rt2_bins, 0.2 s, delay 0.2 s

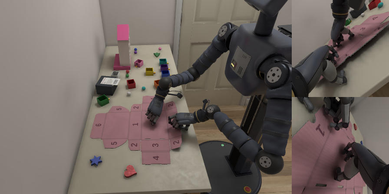R 541 -23 1, 34 -11 -94, 33 95 0, 30, tips 15 16 107, 16 78 108, 6 43 74, -10 40 66, -21 39 60. L 427 63 12, 33 -11 -94, -89 30 -35, 31, tips 16 -15 107, 16 -78 107, 6 -44 74, -10 -41 66, -22 -39 60. Base. Camera 699 831 849, -11 -78 -62, -99 16 -2

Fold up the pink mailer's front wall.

0 127 129 125 128 128 128 159 128 128 128 128 128 128 128 128 128 128 128 128 128 128 128 135 124 128 128 128 128 175 128 128 128 128 128 128 128 128 128 128 128 128 128 128 128 128 128 128
